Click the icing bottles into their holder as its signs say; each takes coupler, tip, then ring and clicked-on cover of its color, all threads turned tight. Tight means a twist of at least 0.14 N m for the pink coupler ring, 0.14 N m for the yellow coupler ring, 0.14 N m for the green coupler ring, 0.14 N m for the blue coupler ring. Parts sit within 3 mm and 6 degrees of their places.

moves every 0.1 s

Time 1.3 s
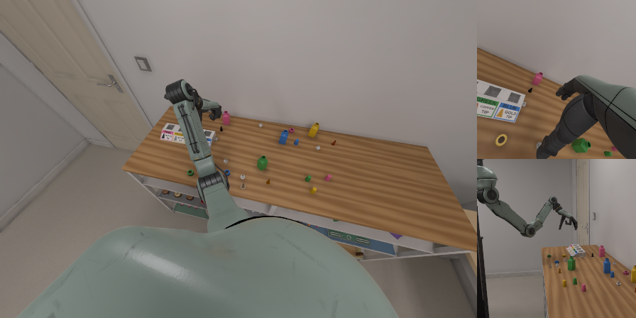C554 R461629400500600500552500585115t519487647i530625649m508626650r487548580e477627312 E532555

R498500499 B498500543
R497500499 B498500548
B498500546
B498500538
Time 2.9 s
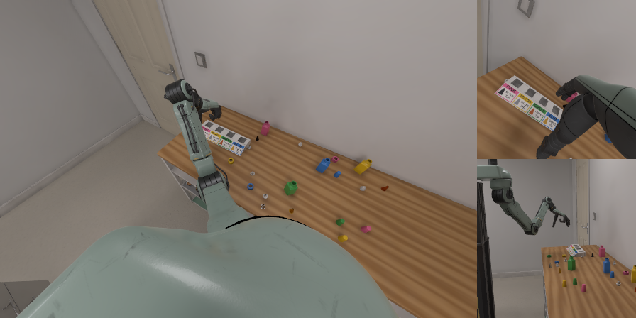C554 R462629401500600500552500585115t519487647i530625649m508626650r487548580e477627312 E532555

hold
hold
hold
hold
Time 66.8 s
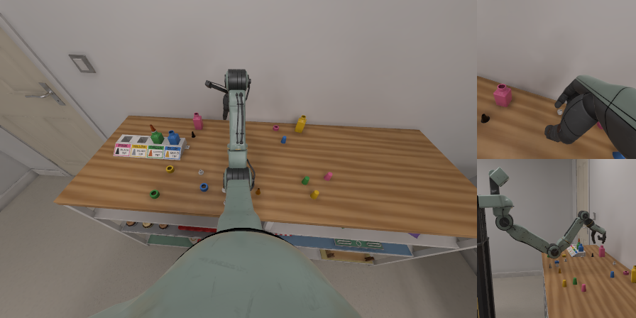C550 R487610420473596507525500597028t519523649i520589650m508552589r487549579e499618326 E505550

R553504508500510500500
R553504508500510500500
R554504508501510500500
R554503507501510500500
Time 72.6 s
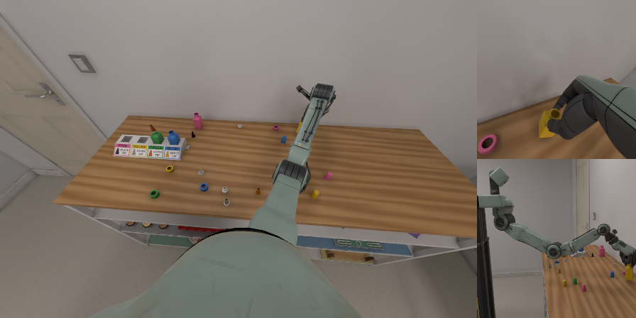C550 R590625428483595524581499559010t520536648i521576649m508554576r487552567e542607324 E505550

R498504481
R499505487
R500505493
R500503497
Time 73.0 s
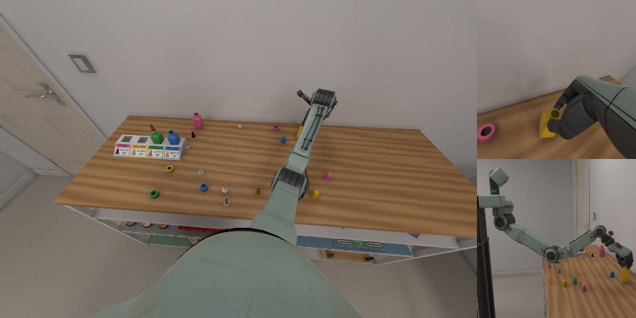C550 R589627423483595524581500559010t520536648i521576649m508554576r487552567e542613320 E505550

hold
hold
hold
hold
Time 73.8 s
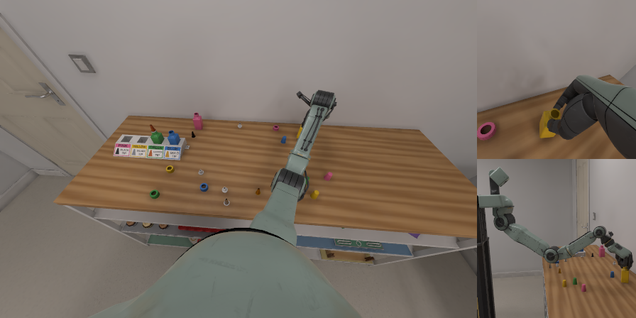C550 R589628423483596524581500559010t520536648i521576649m508554576r487552567e542614319 E505550

R500504500
R500502500
hold
R500500499
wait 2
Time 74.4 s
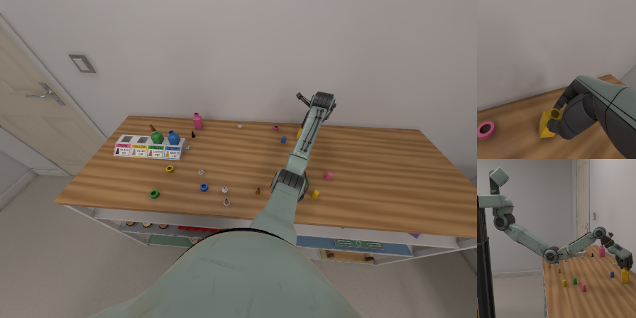C550 R589629423483595524581500559010t520536648i521576649m508554576r487552567e542615319 E505550

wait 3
R500501500
hold
hold
Rt500508498i501493498
R500500500t500503499i500498499
Rt500499500i500501500
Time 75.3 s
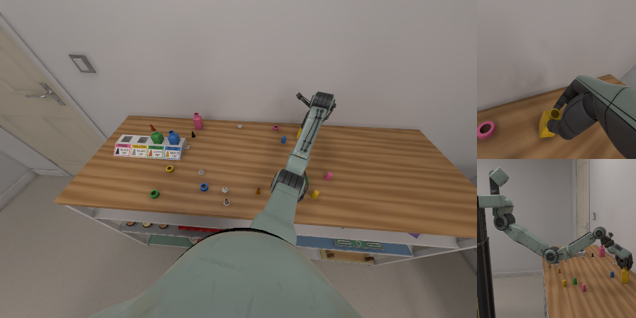C550 R589630423483595524581500559010t520536648i521576649m508554576r487552567e542615319 E505550

hold
Rt500499500
Ri500501500
Rt500497500i499503500
Rt500492500i499508500m500499504r500498503
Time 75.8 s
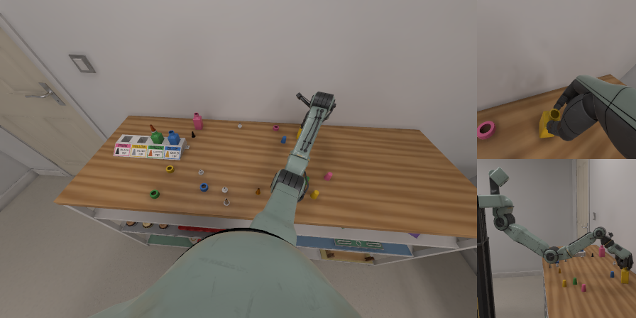C550 R589630423483595524581500559015t520532648i520579649m508554576r487552568e542615319 E505550

R500497500t500488500i499511500m500500507r500497507
R500492500t500488500i499513500m500500507r500497508
R499488500t500490501i500510501m500500507r500499507
R498486501m500499506r500500505
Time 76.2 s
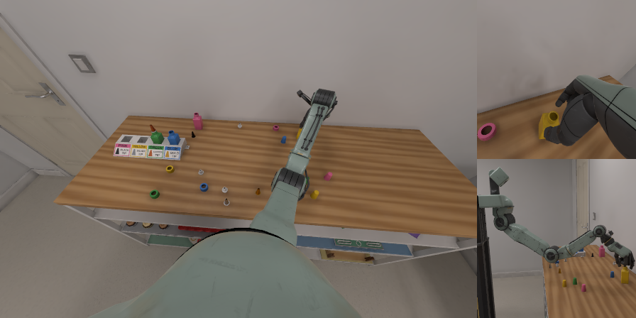C550 R589626423483595524581500559037t519518649i520594650m508553586r487549577e542613320 E505550

R494487504499500500500t500498500r500500503
R488489507i500501500m500499502r500500502
R479498511499501500500m500500501
R472506515
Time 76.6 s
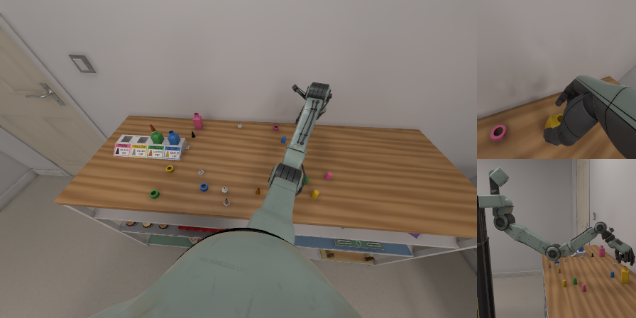C550 R582623426483596523581501558038t520517649i520596650m508552589r487549580e540611323 E505550

R466514519499501499500
R463521521499501499500t500499500
R463525521499501499500
R465527519499501499500
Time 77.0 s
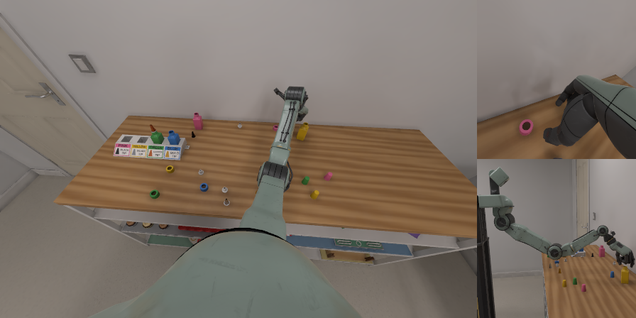C550 R566633435484596522582500557038t520517649i520596650m508553589r487549580e530612326 E505550

R470526516499501499500
R477524512
R485518508
R492511504
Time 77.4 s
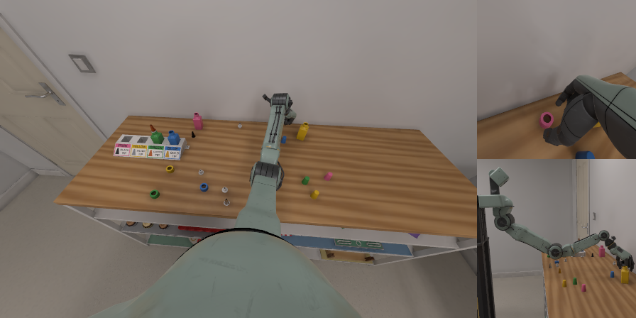C550 R557642440485597521582500557038t520516649i520596650m508553589r487549580e523613327 E505550

R497504502
R500501500500501500500
hold
hold
R500500500
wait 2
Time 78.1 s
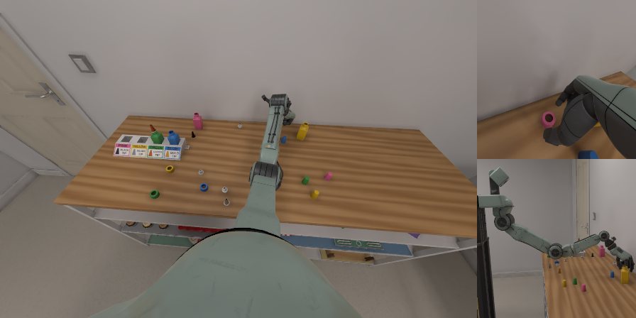C550 R557643440485597521583500556038t520516649i520596650m508553589r487549580e523613327 E505550

R500503500t500501500i500499500
R499506501t500504500i500496500
R498511502t500508500i500493500
R498514503t500510500i500490500
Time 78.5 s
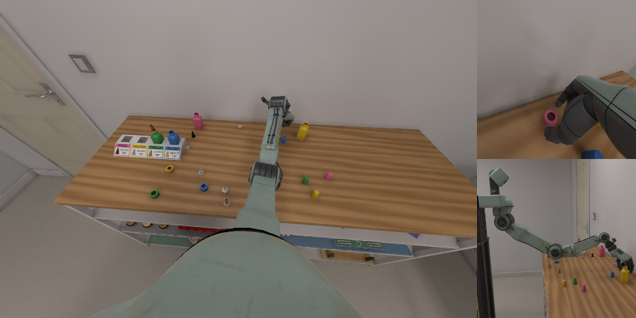C550 R556647441485597521583500556030t520522649i520590650m508553589r487549580e522614327 E505550

R498513503t500511500i501489500
R499508502t500510500i501489500
R500503501t500510500i501489500
R500501500t500499500i500498500
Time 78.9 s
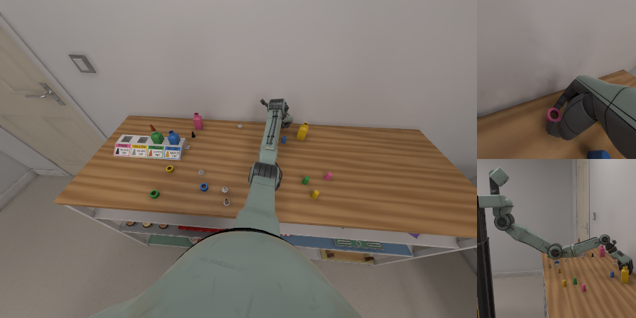C550 R556649442485597521583500556017t520531649i520581651m508553589r487549580e522614327 E505550

Rt500502498i500495498m500500499r500500499
Rt500507497i501492497m500500496r500500496
Rt500510498i501491498
Rm500500496r500500496
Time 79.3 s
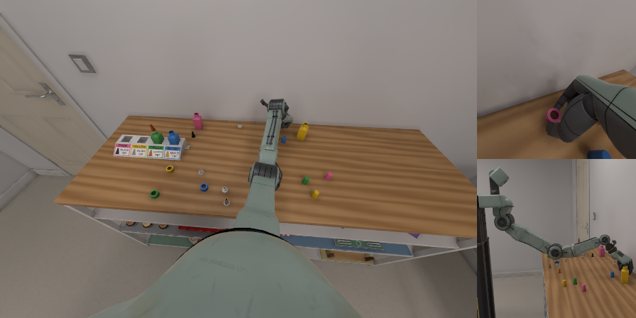C550 R556650441485597521583500556017t520530648i520579650m508553586r487549576e522614327 E505550

Rt501511498m500500496r500500497
Ri501491498m500500496r500500497
R500500500m500500496r500501497
R498495498
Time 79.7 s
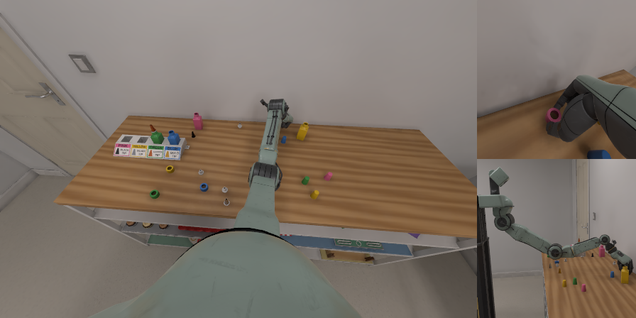C550 R556649441485597521583500556017t520530648i520580650m508553580r487549572e522614327 E505550

R496490496m500500496r500501497
R492488492
R488490488t500509498m500501497r500501497
R483493483
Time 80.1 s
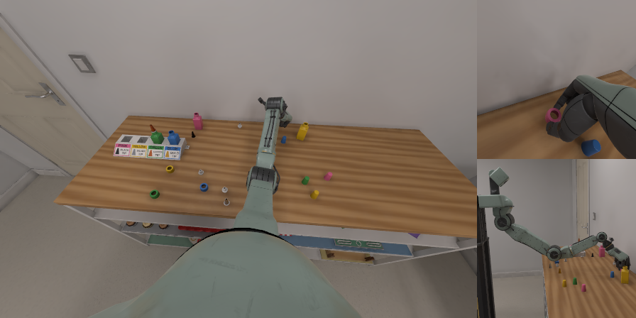C550 R552645437486597521583500556017t520530648i520580650m508554576r487551568e520617325 E505550

R480495480
R479498479
R479500479
R482503482
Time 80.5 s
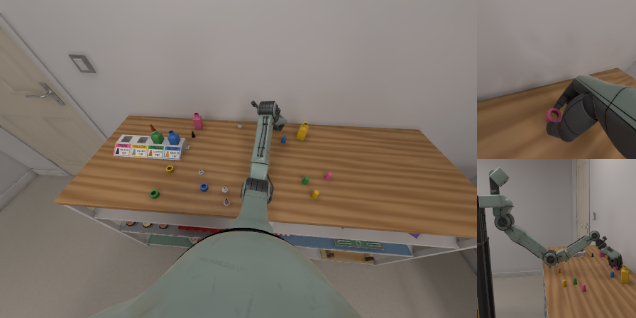C550 R543644427486597522583500556017t519530648i520580650m508554576r487551568e515626319 E505550

R486506486
R491507491
R495506495
R498503497
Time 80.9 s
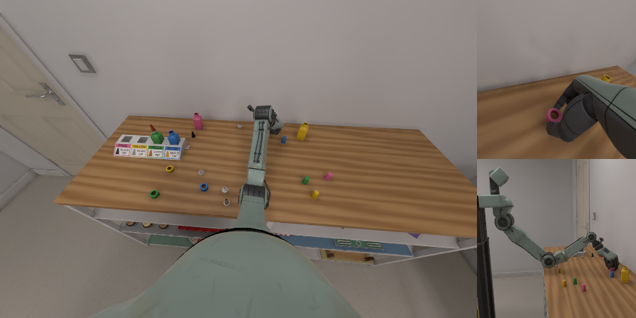C550 R539647424486597521583500556017t519530648i520580650m508554576r487551568e513631315 E505550

R499500499
hold
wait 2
R500501500
R500502501
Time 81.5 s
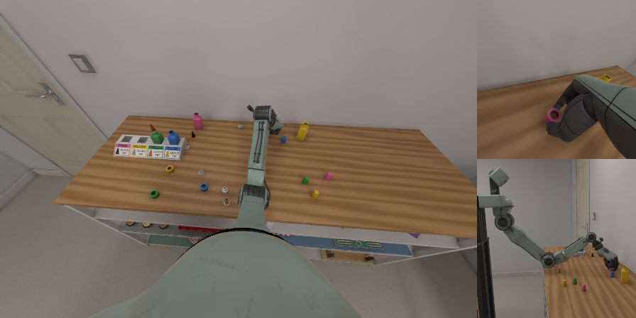C550 R539647424485597521583500556017t519530648i520580650m508554576r487551568e513631315 E505550

R500504501
R500505501
R500505500
R500503500
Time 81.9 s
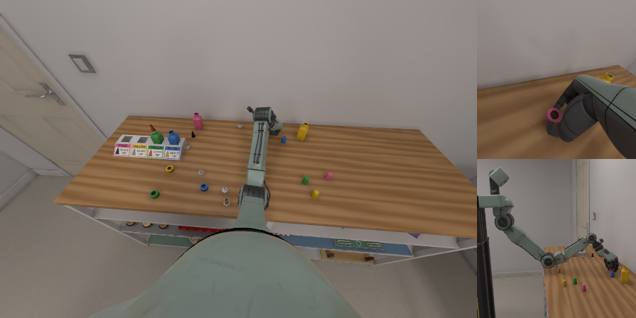C550 R539649424485597521583500556017t519530648i520580650m508554576r487551568e513631315 E505550

hold
R500501500
hold
hold
Rt501507499i501493498r500501500
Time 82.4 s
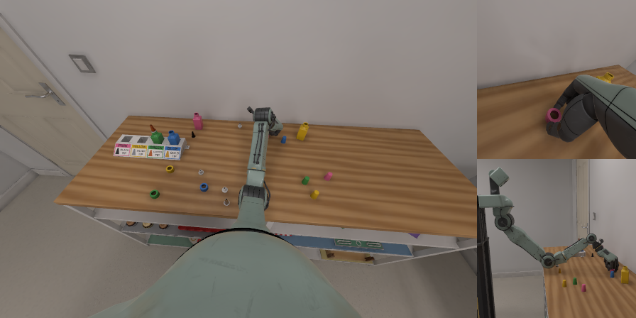C550 R539649424485597521583500556017t519530648i520580650m508554576r487551568e513632315 E505550

Rt500502500i500498500
Rt500499500i500501500r500499500
Rr500499500
Rt500499500
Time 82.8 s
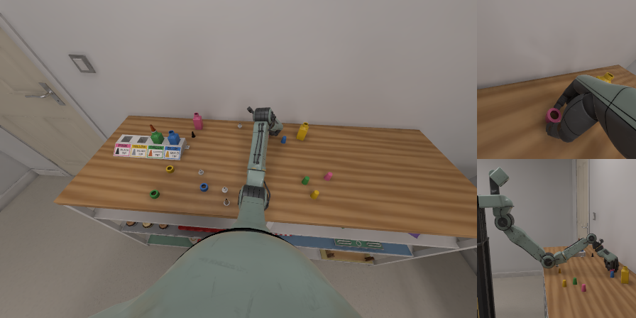C550 R539649424485597521583500556020t519529649i520581650m508554576r487551568e513632315 E505550

Ri500501500
Rt500497500i499503500
Rt500494500i499508500m500499504r500499503
Rt500491500i499510500m500500507r500499506
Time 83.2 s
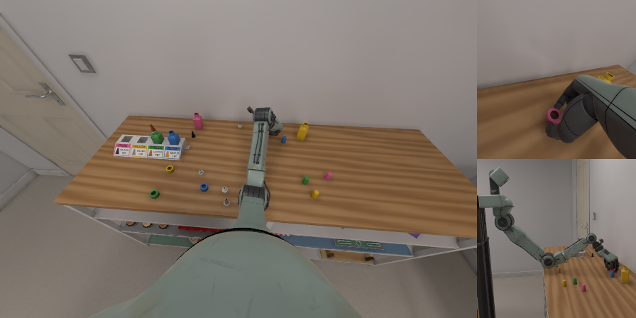C550 R539649424485597521583500556025t519526649i520585650m508554577r487550569e513632315 E505550

Rt500489500i500511500m500500507r500498507
Rt500489500i500510500m499500507r500499507
Rt500489500i500510500m499499506r500499505
Ri500508500m500499505r500500504
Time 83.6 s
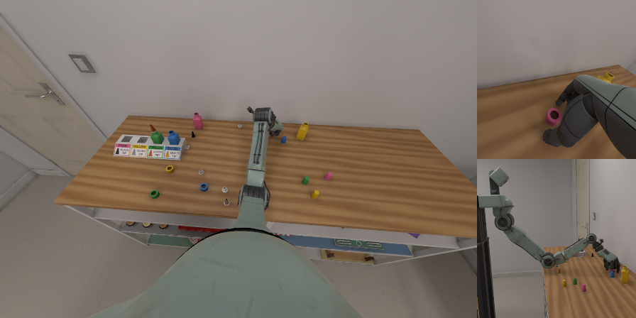C550 R539649424485597521583500556045t519512649i519599650m508553587r487548578e513632315 E505550

hold
Rt500499500m500500501
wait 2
R500499500
hold
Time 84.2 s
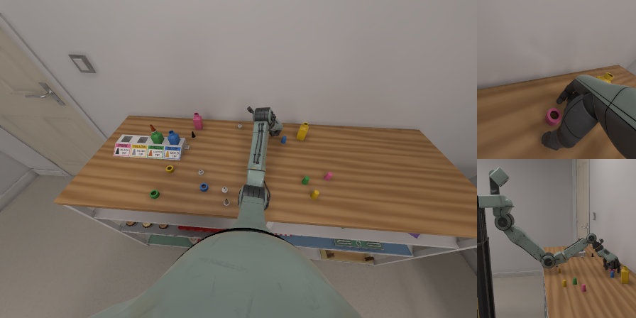C550 R539649424485597521583500556050t519508649i519604650m508552589r487548580e513632315 E505550

R500498500
R500498500
R500496500
R500494500
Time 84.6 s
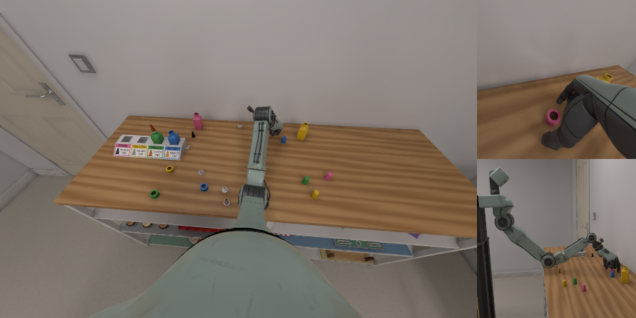C550 R539648424485597521583500556050t519508649i519604650m508552589r487548580e513631315 E505550

R500490500
R500487500
R500488500
R500492500
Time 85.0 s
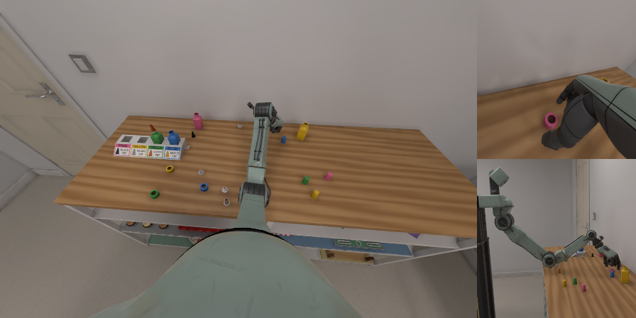C550 R539643424486597521583500556050t519508649i519604650m508552589r487548580e513630317 E505550

R500497500500499500500
hold
hold
Ri501501500m500500501
Rt500495501i503507501m499501514
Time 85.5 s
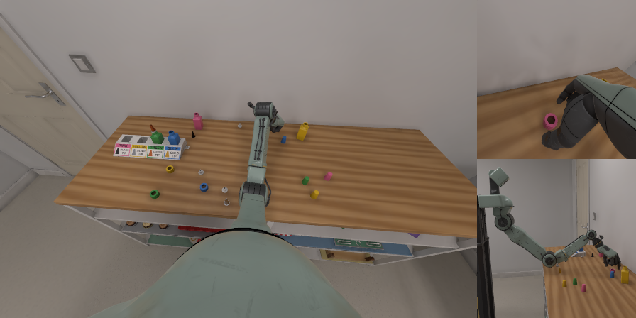C550 R539643424485597521582500557051t519508649i520605650m508552591r487548580e513629317 E505550

Rt500488501i506514501m498517541
Rt500483499i509516499m499544553
Rt500485498i508513498m501568540
Rm502547518
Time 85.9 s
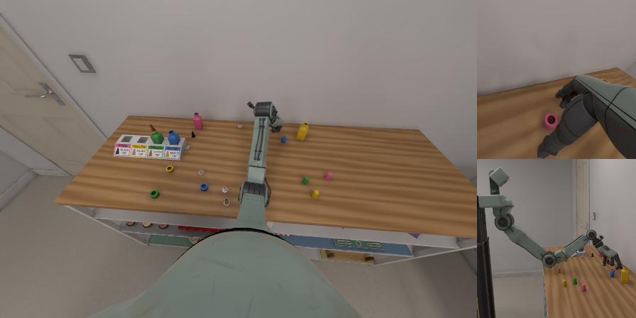C550 R539643424485597521582500557107t519489648i529621650m507609650r487548580e513629317 E505550

Rm502528502
Rm501511499
hold
R502498499t500503501i500497500m500495500
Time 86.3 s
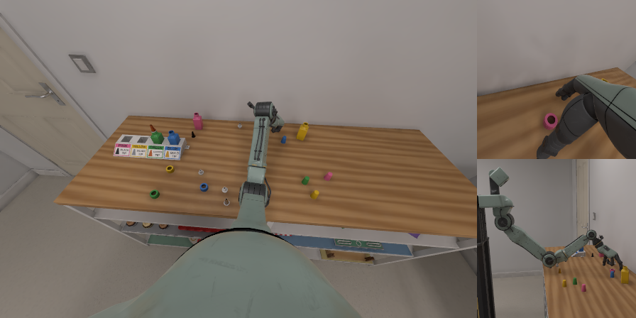C550 R539643424485597521582500557115t519487648i530623650m508625650r487548580e513629317 E505550

R506494499500499499500t500506501i500493500m500490500
R512489500499496499500t500509501i500492500m500488500
R520485500497494499500t500510500i501493499m500490500
R528481500496491498500t500510500i501493499m500490500
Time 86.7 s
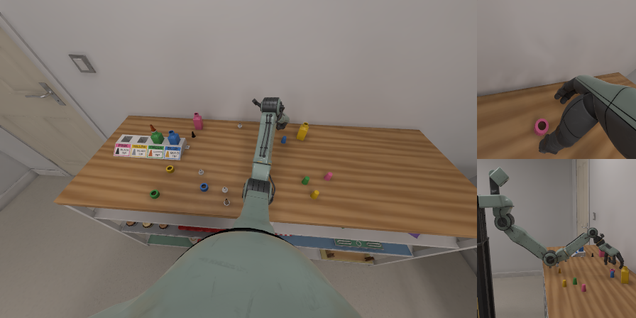C550 R546637424486598517578500562093t519499649i531612650m508610650r487548580e517627319 E505550

R536479500496489496500t500510500i500491500m500495500
R541478500496488496500t500505500i500496500m500495500
R542477500496487496500t500504500i500496500
R543478500496486495500t500501500i500500499m500499500
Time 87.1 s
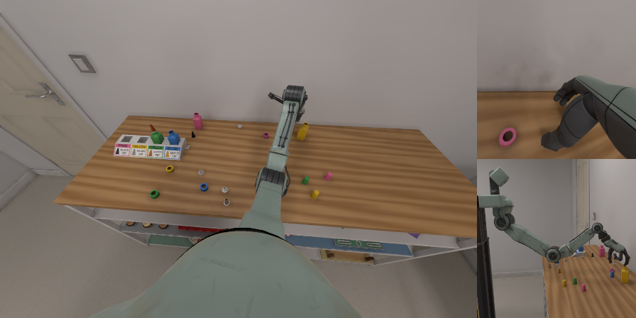C550 R562629424489599509566501575079t519506649i531605650m508604650r487548580e528617323 E505550

R543480499496486494500t500506500i500497500m500498500r500500498
R542482499497487495500t500502500i500499500m500499500r499500500
R539486500498488495500t500502500i500497500m500498500r499500500
R533492500498490495500t500499500i500501500m500501500r500500501
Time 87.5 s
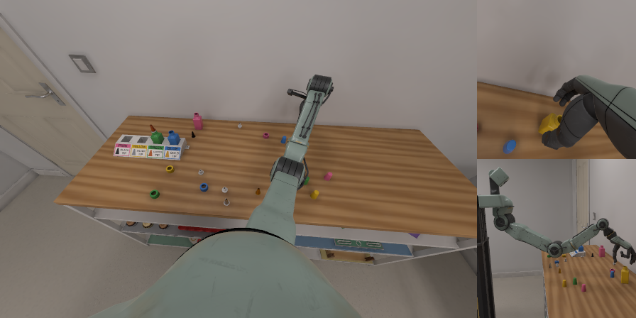C550 R582621424497600501548500588074t519510649i531602650m508603650r486548579e540606326 E505550

R525499499499492496500i500501500m500501500
R516503500499495498500
R510506500500498498500
R504504500501499499500
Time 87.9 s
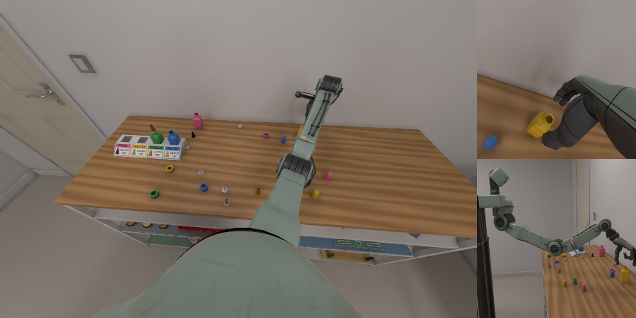C550 R589623423500600500542500591075t519509649i531604650m508604650r486548580e545602325 E505550

hold
R500500500500500500500
hold
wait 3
R499503500t500501500i500498500m500498500
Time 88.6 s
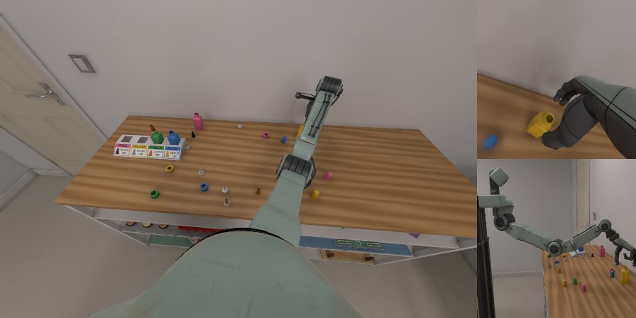C550 R589623424500600500542500591075t519509649i531604650m508604650r486548580e545602325 E505550

R499508500t500505500i500495500m500495500
R499515500500501500500t500508500i500491500m500492500
R499521500t500510500i500490500m500490500
R499524501t500511500i500489500m500489500
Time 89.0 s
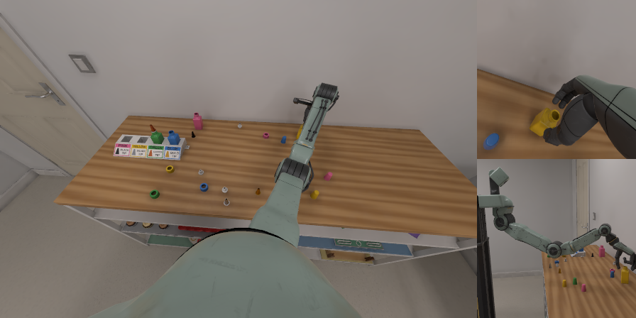C550 R589630424500600500542500591056t519518649i531593650m508594650r486548580e544605324 E505550

R499522501t500510500i500490500m500489500
R499516500t500509500i500490500m500489500
R500510500t500497500i500490500m500490500
Rt500500499i500499500m500499500
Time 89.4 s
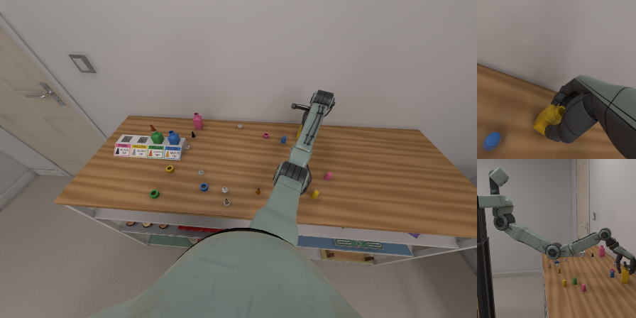C550 R589636424500600500542500591041t519522649i531582650m508582651r486548580e543608323 E505550

R500504499t501512498i499498499m500497498r500500499
Rt502525495i499494498m500494497r500500496
Rt503530493i499489497m499489496
Ri499488497m499488496r500500496
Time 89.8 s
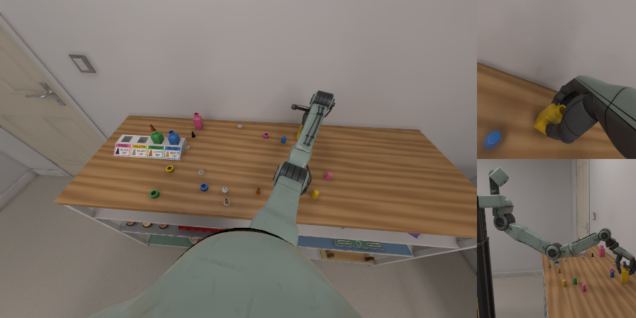C550 R589636424500600500542500591037t520527648i531583650m508583650r486548576e543609323 E505550

Rt502528492i498486496m499486495r500500497
Rt502527493r500500497
Rr500501497
hold
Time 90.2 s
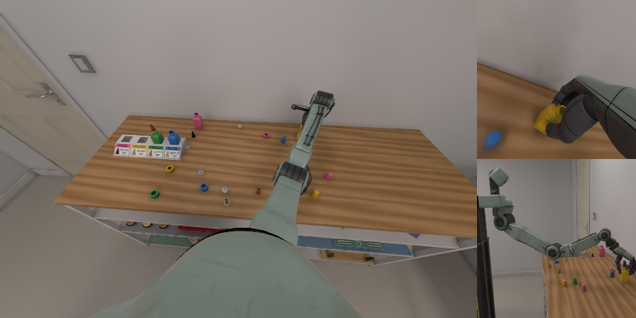C550 R589636424500600500542500591037t519527648i530583650m508582649r486549572e543608323 E505550

Rt502528493r500501497
hold
R500497500r500501497e499497500
R500491500e499490500
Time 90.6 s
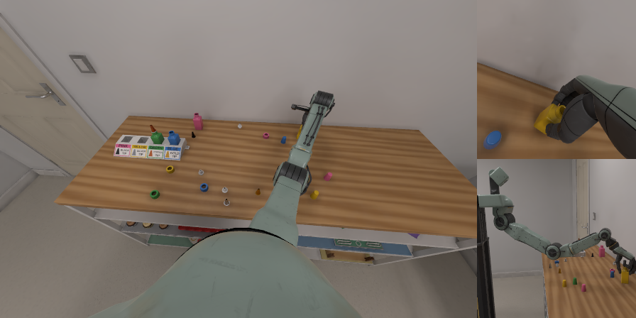C550 R589637423500600500542500591037t519527648i530583650m507582649r486550568e543609322 E505550

R500482500e499482500
R500475500i499486497r500501499e500477501
R500470500e500476502
R500474500e500478502
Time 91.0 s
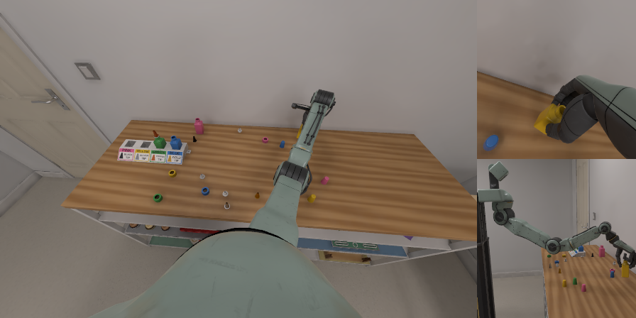C550 R589635424500600500542500591037t519527649i530583650m507582650r486551567e543609323 E505550

R500479500e500480501
R500480500e499481500
R500481500e499481500
R499480500e499481500
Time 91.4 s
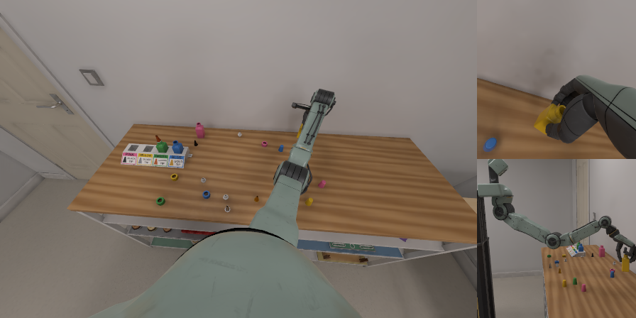C550 R589635424500600500542500591037t519527649i530583650m507582650r486551567e543609323 E505550

R499480499e499481500
R500479500e499480500
R500481500e500480500
R500485500e499482499
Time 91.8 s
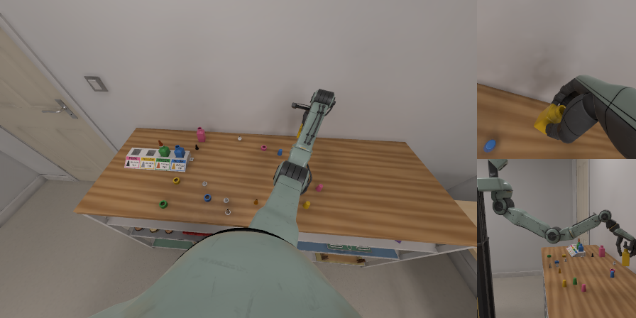C550 R589635424500600500542500591037t519527649i530583650m507582650r486551567e543609323 E505550

R500492499e499488499
hold
R500500500
hold
